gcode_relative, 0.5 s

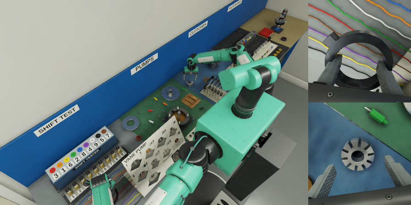R 658 -496 64, 0 0 -100, 70 72 0, 86. L 324 561 142, 0 0 -100, 37 -93 0, 61. Base. Camera -68 572 1273, 48 -42 -77, -68 -73 -2

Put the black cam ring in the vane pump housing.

T2 G91 G1 X6.6 Y-34.0 Z115.6 A-0.1 B0.1 C-3.7 S67.8
